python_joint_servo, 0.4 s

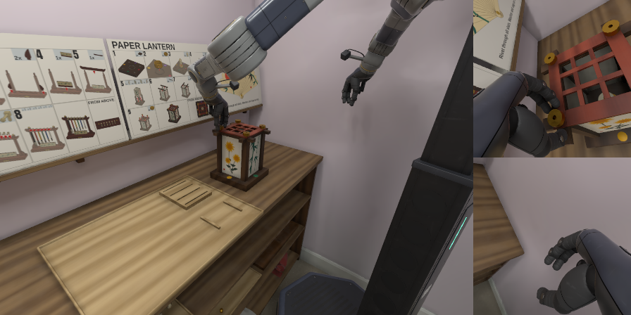R joints -97 76 139 132 -24 -33 -30, 303 -198 328, 0 0 -100, 83 -56 0, 34, tips 15 23 125, 24 71 126, 6 71 125, -10 40 67, -21 39 60. L joints 61 49 -87 65 83 -53 -59, 521 271 230, -1 0 -100, -62 78 1, 32, tips 16 -23 124, 24 -71 125, 6 -70 125, -10 -42 59, -22 -40 54. Torso joints 836. Base. Camera -256 693 498, 76 -49 -41, -53 -85 3
right.servo_j([-1.692, 1.320, 2.433, 2.298, -0.415, -0.576, -0.528])
right.gripper.move(0.034)
right.move_thumb(0.015, 0.023, 0.125)
right.move_index(0.024, 0.071, 0.126)
right.move_middle(0.006, 0.071, 0.125)
right.move_ring(-0.010, 0.040, 0.067)
right.move_little(-0.021, 0.039, 0.060)
left.servo_j([1.069, 0.862, -1.518, 1.128, 1.450, -0.920, -1.023])
left.gripper.move(0.032)
left.move_thumb(0.016, -0.023, 0.124)
left.move_index(0.024, -0.071, 0.125)
left.move_middle(0.006, -0.070, 0.125)
left.move_ring(-0.010, -0.042, 0.059)
left.move_little(-0.022, -0.040, 0.054)
torso.move(0.836)
base.move(0.000, 0.000, 0.000)

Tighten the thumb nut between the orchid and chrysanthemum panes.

right.servo_j([-1.689, 1.319, 2.431, 2.297, -0.417, -0.577, -0.529])
right.move_ring(-0.010, 0.041, 0.066)
left.servo_j([1.218, 0.694, -1.586, 1.402, 0.691, -0.791, 0.019])
left.gripper.move(0.034)
left.move_ring(-0.010, -0.041, 0.064)
left.move_little(-0.022, -0.039, 0.059)
